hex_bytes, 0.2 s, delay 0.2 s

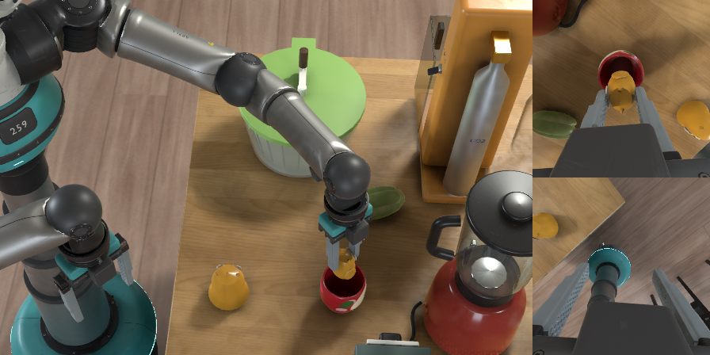R -240 1136 588, 0 100 0, -74 0 -67, 80. L 136 1268 729, 5 100 -3, -82 2 -57, 33. Camera 1418, 0 82 58, 100 0 0

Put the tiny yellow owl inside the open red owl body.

8008008008008008000008057FC7FD80A8057FE9D9
